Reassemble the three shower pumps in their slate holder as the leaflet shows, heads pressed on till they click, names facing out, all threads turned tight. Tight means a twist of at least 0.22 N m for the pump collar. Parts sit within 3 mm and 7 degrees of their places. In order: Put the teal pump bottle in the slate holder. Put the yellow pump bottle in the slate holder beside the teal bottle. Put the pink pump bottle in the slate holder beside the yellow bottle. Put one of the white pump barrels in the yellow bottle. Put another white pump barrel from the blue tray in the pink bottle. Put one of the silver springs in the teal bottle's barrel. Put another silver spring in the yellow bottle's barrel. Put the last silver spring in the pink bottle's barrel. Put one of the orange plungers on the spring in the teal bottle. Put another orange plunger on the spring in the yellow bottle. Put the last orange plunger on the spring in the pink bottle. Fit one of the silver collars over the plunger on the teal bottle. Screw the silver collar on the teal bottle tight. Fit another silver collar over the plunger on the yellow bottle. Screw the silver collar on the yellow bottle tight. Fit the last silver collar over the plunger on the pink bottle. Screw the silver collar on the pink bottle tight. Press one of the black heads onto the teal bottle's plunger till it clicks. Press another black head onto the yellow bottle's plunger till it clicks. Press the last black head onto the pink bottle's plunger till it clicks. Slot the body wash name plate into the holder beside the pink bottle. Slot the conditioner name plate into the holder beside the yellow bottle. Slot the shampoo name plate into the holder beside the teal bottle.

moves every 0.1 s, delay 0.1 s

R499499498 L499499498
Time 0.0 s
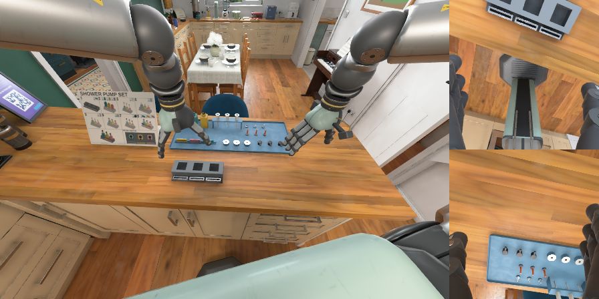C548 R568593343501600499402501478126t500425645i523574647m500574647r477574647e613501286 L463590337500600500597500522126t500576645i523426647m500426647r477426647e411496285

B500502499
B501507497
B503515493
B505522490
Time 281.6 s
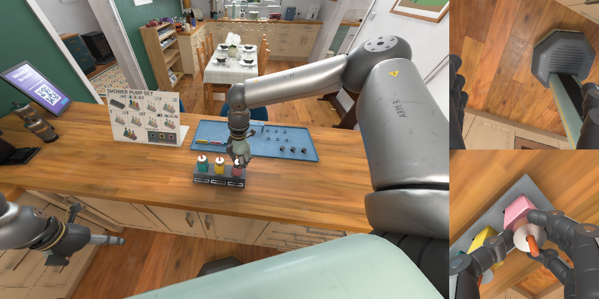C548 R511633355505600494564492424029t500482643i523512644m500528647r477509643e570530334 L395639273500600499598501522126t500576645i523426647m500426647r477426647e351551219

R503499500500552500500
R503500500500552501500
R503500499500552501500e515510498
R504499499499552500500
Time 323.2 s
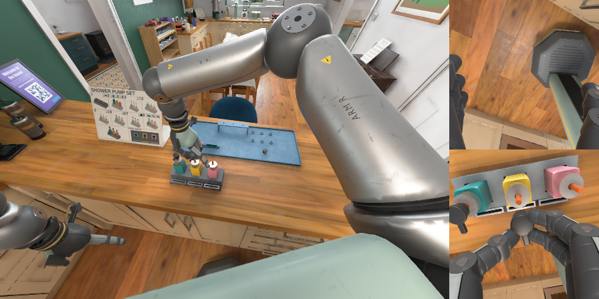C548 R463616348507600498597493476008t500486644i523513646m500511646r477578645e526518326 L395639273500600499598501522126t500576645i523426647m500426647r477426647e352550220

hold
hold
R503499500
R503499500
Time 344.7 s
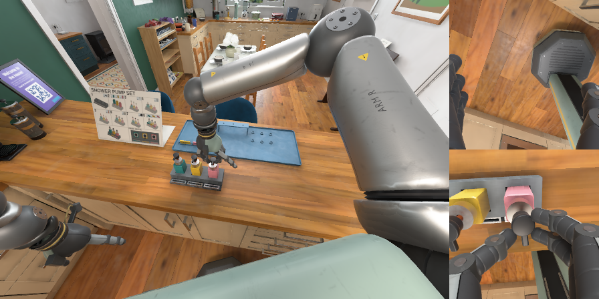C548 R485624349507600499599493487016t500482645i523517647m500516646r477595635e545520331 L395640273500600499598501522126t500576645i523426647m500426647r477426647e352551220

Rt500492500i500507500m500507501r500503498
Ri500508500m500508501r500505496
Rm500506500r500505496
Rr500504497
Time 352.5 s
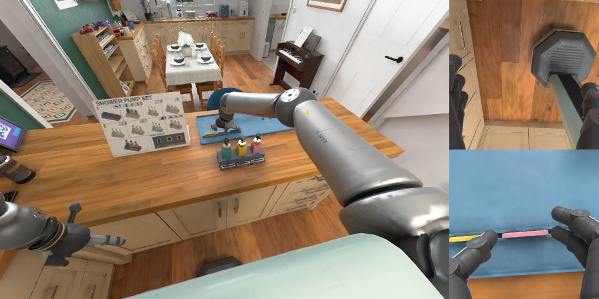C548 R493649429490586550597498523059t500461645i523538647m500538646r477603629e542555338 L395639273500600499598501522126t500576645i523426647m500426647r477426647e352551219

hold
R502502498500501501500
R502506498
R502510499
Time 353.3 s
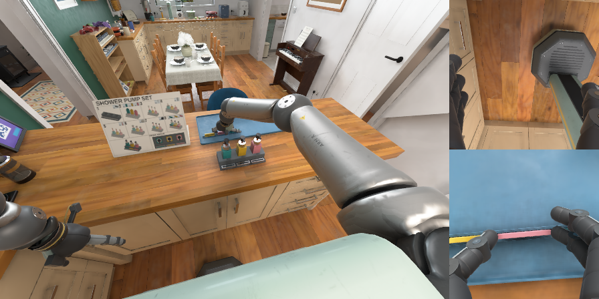C548 R494655429490586550598498522059t500461645i523537647m500538646r477603629e541559337 L395639273500600499598501522126t500576645i523426647m500426647r477426647e352551219

Rt500504500i500497500m500496500r500499501
Rt500508499i500495499m500493499r500498502
R501499499t500511499i500493499m500490499r500495504
Rr500494505
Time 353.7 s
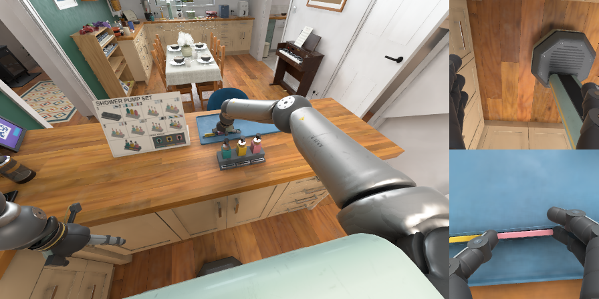C548 R494655429490586550598498522058t500463645i523532646m500538647r477600631e541560337 L395639273500600499598501522126t500576645i523426647m500426647r477426647e352551219

Rt500511498i500495499m500487498r500494505
Rt500508499i500498500m500489499r500493505
R501498499t500505499i500502500m500492499r500493505
R501493499t500503500i500504501m500493500r500493504
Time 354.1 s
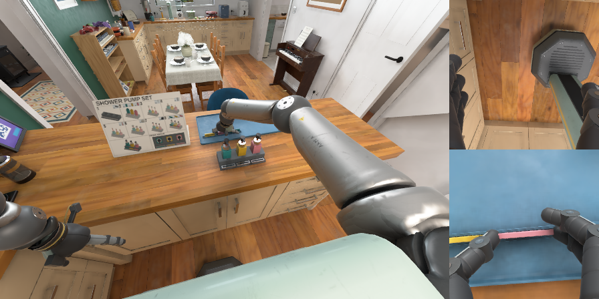C548 R494655429490586550598498522057t500464645i523527646m500539647r477592637e541560337 L395639273500600499598501522126t500576645i523426647m500426647r477426647e352551219

R503485497t500502500i500504501m500493500r500493504
R506474494i500503501m500494500r500498501e516486502
R509465488r500503498e526479503
R517461477m500492499
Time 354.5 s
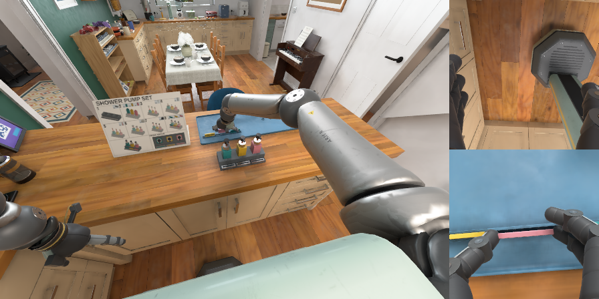C548 R495648427490586551598498522058t500463645i523531647m500539647r477587640e545556338 L395640273500600499598501522126t500576645i523426647m500426647r477426647e352551219

R523460468t500505500i500499500m500491499
R526461463500500500500t500505499r500500501
R526462461m500493499r500498501
R527464461
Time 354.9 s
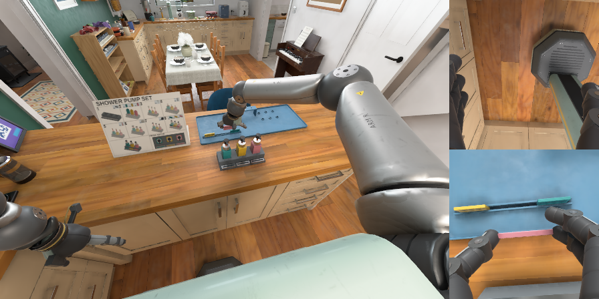C548 R504631414490585551598498522058t500463645i523531647m500539647r477590639e565542337 L395640273500600499598501522126t500576645i523426647m500426647r477426647e351551219

R528465461t500504499i500500499m500494499r500499501
R530468460r500502499
R533472458501500500500i500501500r500502499
R537482457505500500500m500492499
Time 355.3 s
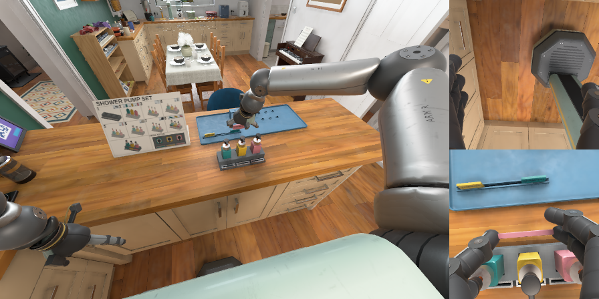C548 R516617397490585552598498522058t500463645i523531646m500539647r477589639e584532330 L395640273500600499598501522126t500576645i523426647m500426647r477426647e351551219

R540490456509500499500t500507499i500498500m500490499r500498501e547498472
R542497455511500499500t500508499r500495503e547505469
R541503457511500499500r500493504
R536516462510500500500t500506499m500492499r500493504
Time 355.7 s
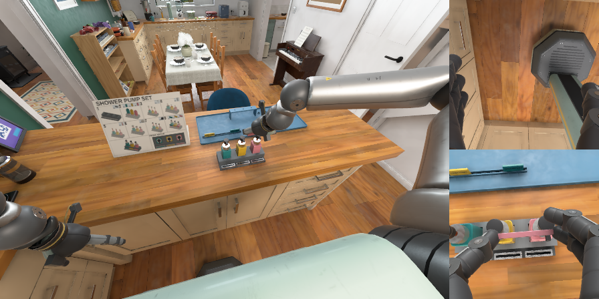C548 R532613379490577563597494522057t500463645i523530646m500539647r477587641e605531318 L395639273500600499598501522126t500576645i523426647m500426647r477426647e351551219

R529531470508501500500t500505499i500501500m500493499r500496502e534536474
R517544485505501500500t500503500i500502500r500500499e520538486
R507551497i500503500m500494499r500505497
R501548502r500508496
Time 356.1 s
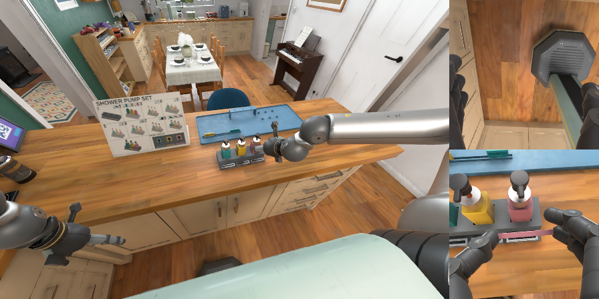C548 R542627370490570571597492521058t500463645i523530646m500539647r477582643e619544308 L394639274499600499598501522126t500576645i523426647m500426647r477426647e351551220

R499540502t500505499i500500501m500492499e500525501
R500527500t500508499i500497500m500490499r500501500e500518500
R501516499500500500500t500509499m500489499r500496502e499511501 Le500499501
R500506500i500497499
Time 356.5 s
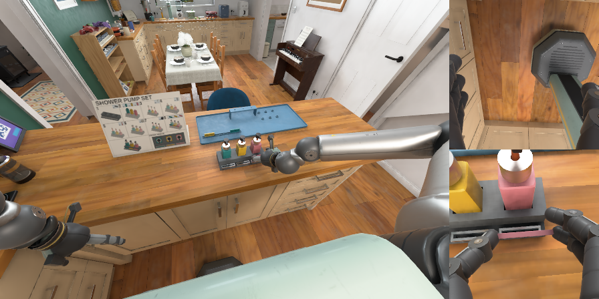C548 R543642370491570570597492521058t500463645i523530646m500538646r477589640e619553308 L395639273500600499598501522126t500576645i523426647m500426647r477426647e351550219

Rt500506499i500500499m500492499r500496502
Rt500504499i500502500m500492499r500496502
Rt500503500m500493500r500499500
Rt500503500i500503501m500494500r500504498
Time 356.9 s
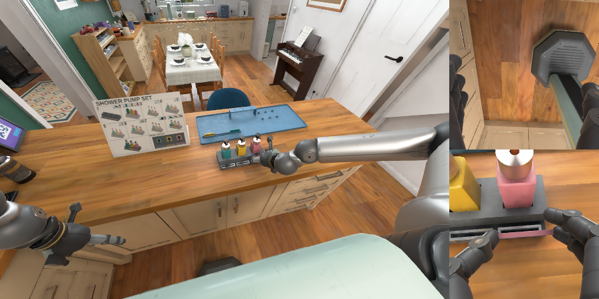C548 R542644370491570570597492521058t500463645i523530646m500539647r477583643e619555308 L394639273500600499598501522126t500576645i523426647m500426647r477426647e351550220

Rm500493500r500507496
R499499499t500505499i500499500m500491499r500504498
R498499499t500507499m500490499r500499501
Rr500495503
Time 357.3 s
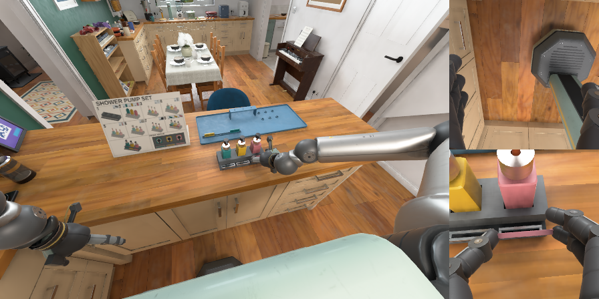C548 R542644370491570570597492521058t500463645i523531646m500538647r477588640e619555309 L394639273499600499598501522126t500576645i523426647m500426647r477426647e351550220

Rm500492499
Rt500505499r500498501
Ri500501500m500493499
R500501500t500504499r500502498
R500503502m500494499r500504498
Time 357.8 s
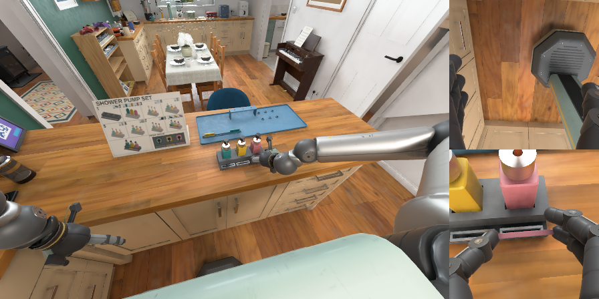C548 R542644370491570570597492521058t500463645i523530646m500539647r477584642e619555309 L394639273500600499598501522126t500576645i523426647m500426647r477426647e351550220

R499507506m500493499r500504497
R499511511t500506500i500499500m500491499r500502499
R498512511t500507499i500498500m500490499r500497502
R499509508r500494503
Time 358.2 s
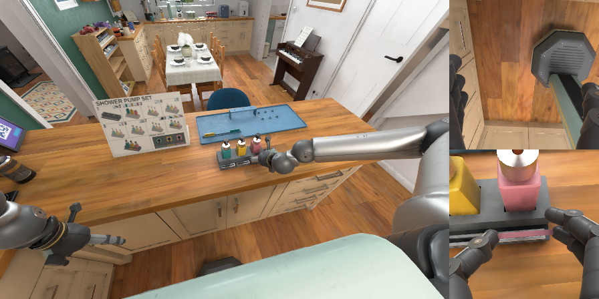C548 R541647373491570570597492521058t500463645i523531646m500539647r477588640e617557311 L394639273500600499598501522126t500576645i523426647m500426647r477426647e351550220

R500505504m500491499r500494503
Rt500505499i500501500m500492499
Rt500504500i500502500m500493499r500501499
Rt500503500m500494499r500505497
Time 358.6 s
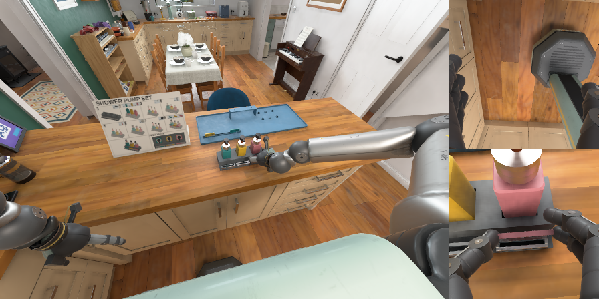C548 R541650376491570570597492521058t500463645i523529646m500539647r477582643e615558312 L395639273500600499598501522126t500576645i523426647m500426647r477426647e351550219

Ri500502500r500507496
R500500498500499500500t500505499i500501500m500492499r500506497
R499502495t500507499i500498500m500491499r500501500
R499504492t500508499m500490499r500496503
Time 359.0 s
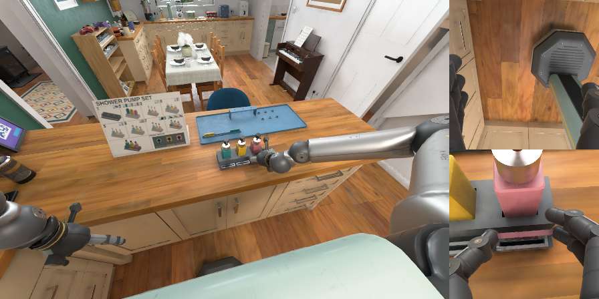C548 R540650375490570570597492522058t500463645i523531646m500538647r477589639e616558312 L395639273500600499598501522126t500576645i523426647m500426647r477426647e351550220

R500505493r500493504
R501504495t500507499m500491499
R502502496t500505499i500501500m500492499
R501500496t500504500i500502500m500493500r500501499
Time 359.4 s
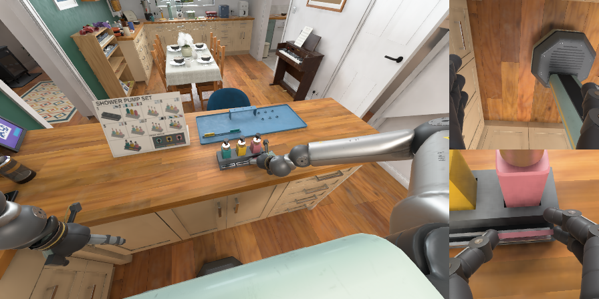C548 R540652373490570570597492522057t500463645i523529646m500539647r477583643e616559312 L394639273500600499598501522126t500576645i523426647m500426647r477426647e351550220

R501500496500499500500t500503500m500494500r500504498
R500500497i500502500r500507496
R499500498t500505499i500501500m500492499
R497501500t500507499i500499500m500491499r500502499
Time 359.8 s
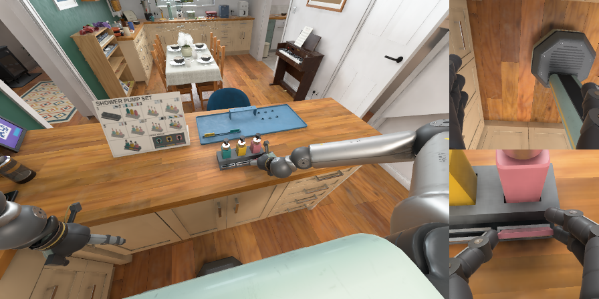C548 R540652372490570570597492523058t500463645i523531646m500539647r477586641e616559311 L394639273500600499598501522126t500576645i523426647m500426647r477426647e351550220

R496500502t500508499i500497500m500490499r500497502
R497500503500500501500t500507499r500494503
R498500503500500502500t500505499i500499500m500491499
R500501502499500504500t500503500i500501500m500492499
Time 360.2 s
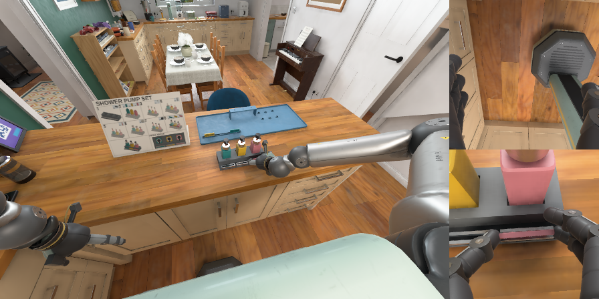C548 R539653373489570570597492523058t500464645i523529646m500540647r477586641e615559312 L394639273499600499598501522126t500576645i523426647m500426647r477426647e351550220

R501501501499500505500t500502500i500502500m500492499r500502499
R502501500499500504500t500501500i500503500m500493499r500506497
Rr500508496
Rr500508495
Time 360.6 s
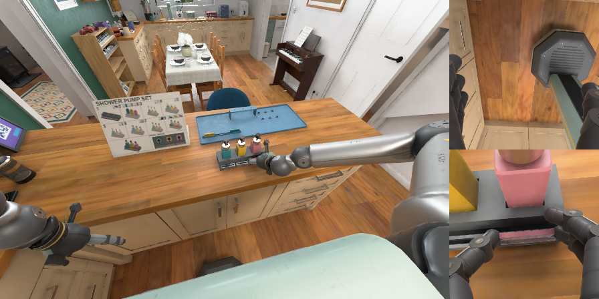C548 R539654374486571569597498522058t500464645i523531646m500540647r477585641e617560311 L394639273499600499598501522126t500576645i523426647m500426647r477426647e351550220

Rt500504499i500499500m500491499
Rt500506499i500498500m500489499r500499500
Rt500503500i500499500m500495500r500498501
Rt500499500i500501500m500501500r500499501
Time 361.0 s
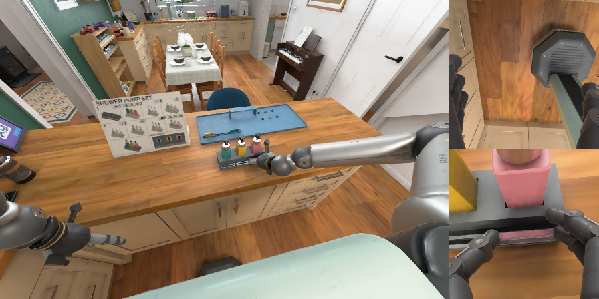C548 R540654374485571569597498522058t500464645i523531646m500540647r477591638e617560311 L394639273500600499598501522126t500576645i523426647m500426647r477426647e351550220

Ri500502500
Rt500499500i500502500m500501500
Rt500498500i500502500
Ri500503500m500501500
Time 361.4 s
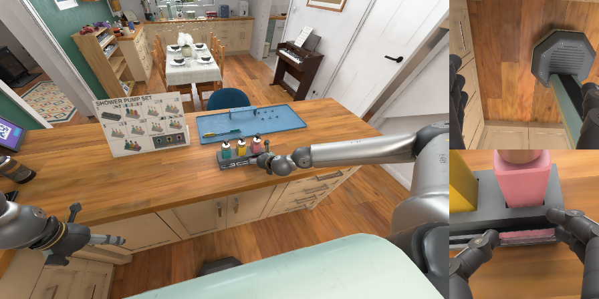C548 R539654374485571569597498522061t500463645i523532646m500542647r477591638e617560311 L394639273500600499598501522126t500576645i523426647m500426647r477426647e351550220

Ri500502500
hold
hold
hold
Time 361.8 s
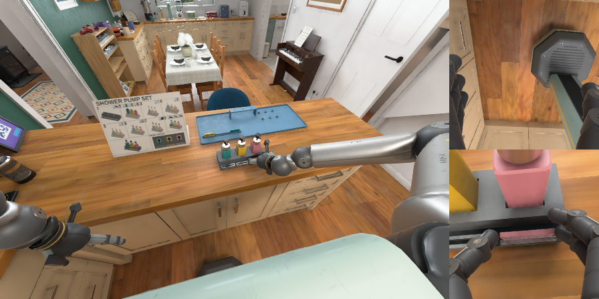C548 R539654374485571569597498522063t500461645i523534646m500542647r477591638e617560311 L394639273500600499598501522126t500576645i523426647m500426647r477426647e351550220

hold
Rt500499500i500504500m500499500r500506496
Rr500509494
Rm500498500r500509493
Rm500498500
Rm500498500r500503497
Rm500498500
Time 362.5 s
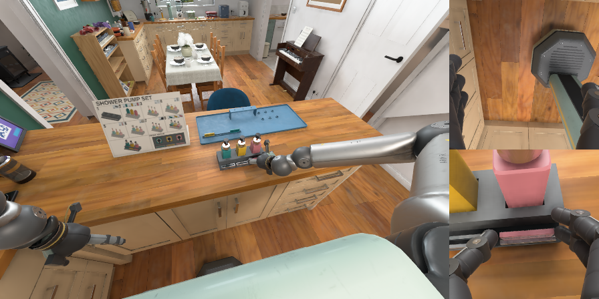C548 R539654374485571569597498522063t500461645i523538646m500541647r477599632e617560311 L394639273500600499598501522126t500576645i523426647m500426647r477426647e351550220

R501497497m500498500r500503497
R502493493
R503484488m500498500
R504473484m500499500
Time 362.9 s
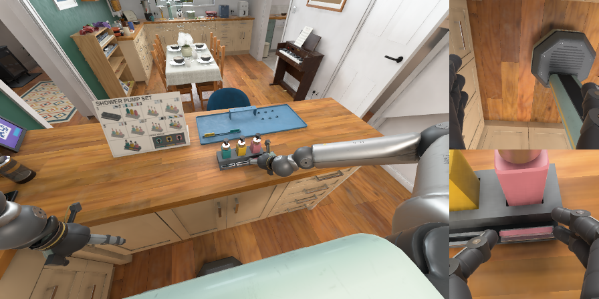C548 R540652372485571569597498522061t500461645i523538646m500540647r477598633e618559309 L394639273500600499598501522126t500576645i523426647m500426647r477426647e351550220

R504460486m500499500e512484487
R503450490m500499500e508479490
R500443496e502478495
R497441500500500500500m500499500e497474502
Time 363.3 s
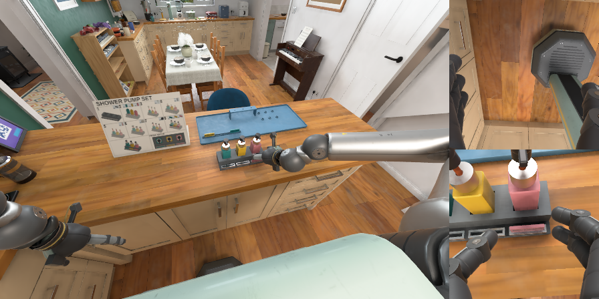C548 R541634367485570569597499523061t500461645i523538646m500539647r477598633e623553304 L394640274500600499598501522126t500576645i523426647m500426647r477426647e351551220

R487449508498500499500
R471463519494500498500
R458478528491500497500
R450490533490500497500
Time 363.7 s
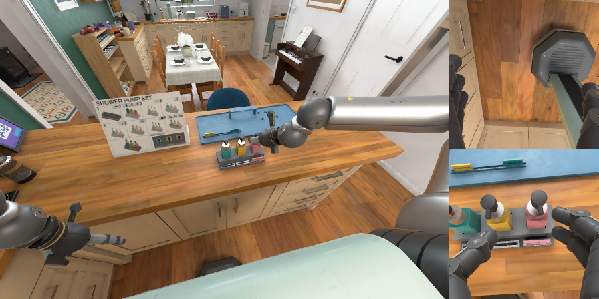C548 R532614373485574566597499523060t500461645i523538646m500539647r477598633e616541311 L394639274499600499598501522126t500576645i523426647m500426647r477426647e351550220

R449497533490500497500
R450500532490500497500
R453505533492500498500e438495529
R456512535495500499500e443503523
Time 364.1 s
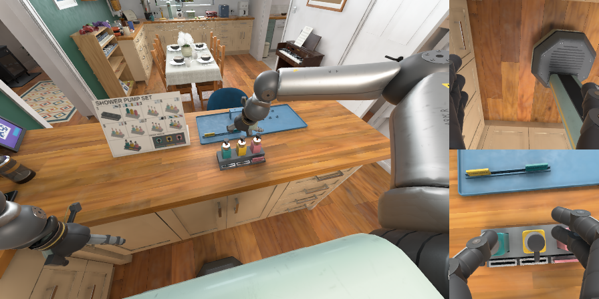C548 R511614387489584554597498523060t500461645i523538646m500539647r477598633e591533327 L395639273499600499598501522126t500576645i523426647m500426647r477426647e351550219

R461520536e448513519
R464527536500500500500e449519516
R466530536
R467530537
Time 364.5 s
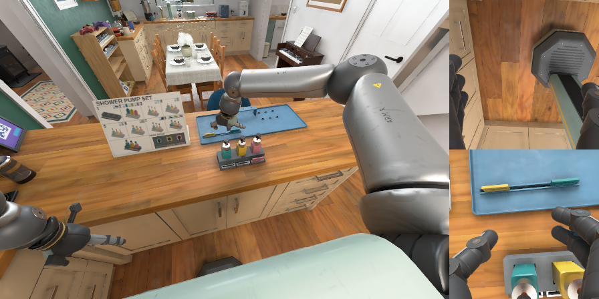C548 R494624403491586550597497523060t500461645i523538646m500539647r477598633e567537336 L395640273500600499598501522126t500576645i523426647m500426647r477426647e351551219

R468531536
R468531536
R473532531
R480533524
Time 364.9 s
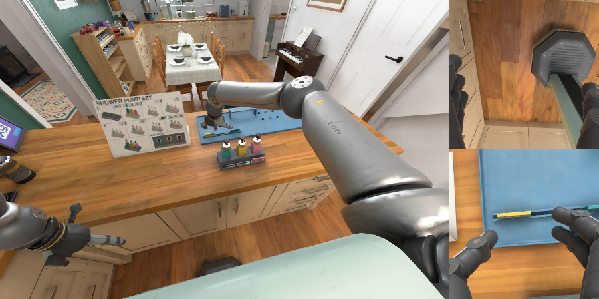C548 R479637419490586550597498523060t500461645i523538646m500539647r477598633e544549338 L395640273499600499598501522126t500576645i523426647m500426647r477426647e352551219

R490528515
R497520507
R502511502
hold
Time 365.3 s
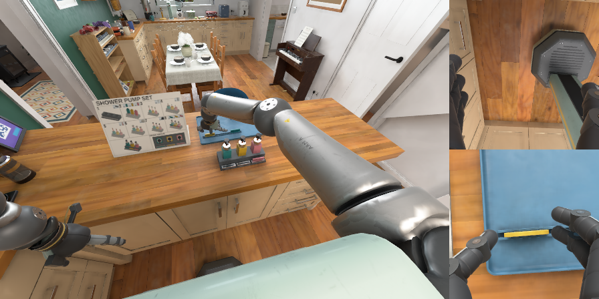C548 R474648424490586550597498523060t500461645i523538646m500539647r477598633e528560334 L395640273500600499598501522126t500576645i523426647m500426647r477426647e352550219

R503500499
hold
hold
hold
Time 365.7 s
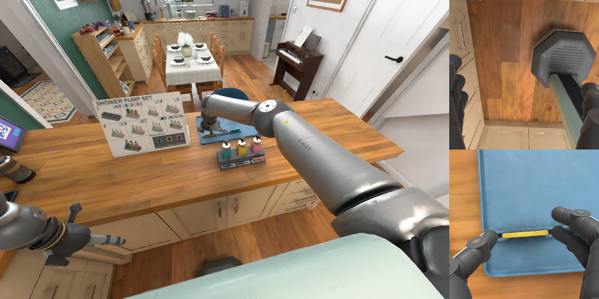C548 R474649424490585551597498523060t500461645i523538646m500539647r477598633e528561334 L395640273500600499598501522126t500576645i523426647m500426647r477426647e352550219

hold
R503499498
hold
hold
R502499499
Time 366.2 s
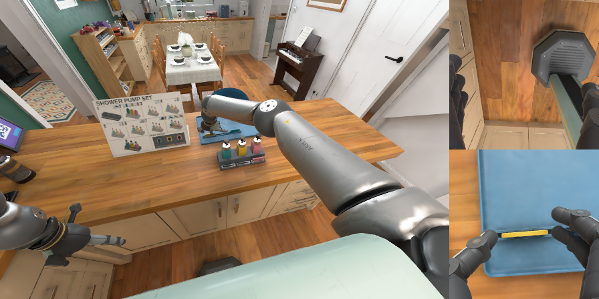C548 R474649424490585551597498523060t500461645i523538646m500539647r477598633e528561334 L395640273500600499598501522126t500576645i523426647m500426647r477426647e352551219

hold
hold
R502502498
R503506498499500500500
R503510499
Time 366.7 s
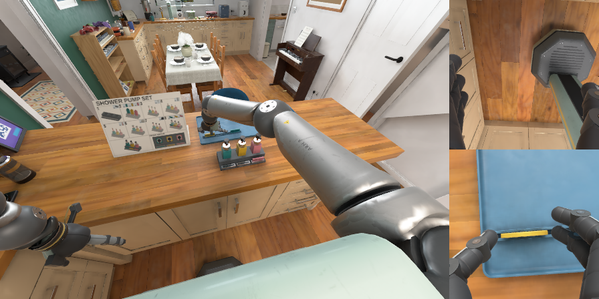C548 R474650424490585551597498523060t500461645i523538646m500539647r477598633e528562334 L395640273500600499598501522126t500576645i523426647m500426647r477426647e352551219

R502512499t500502500i500498501m500498500
R501511498t500501500i500499501m500499500
R502508498500501500500t500505499i500497500m500497499r500503497
Rt500509499i500494499m500493499r500500499
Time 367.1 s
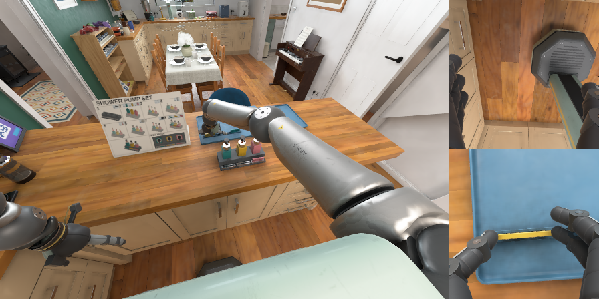C548 R474655425490586550597498523060t500461645i523537647m500538647r477598633e526565333 L395640273500600499598501522126t500576645i523426647m500426647r477426647e352551219

Rt500512498i500492499m500490499r500497502
Rr500495503
Rt500511498i500494499m500487498r500496503
Rt500507499i500498500m500490499r500498501
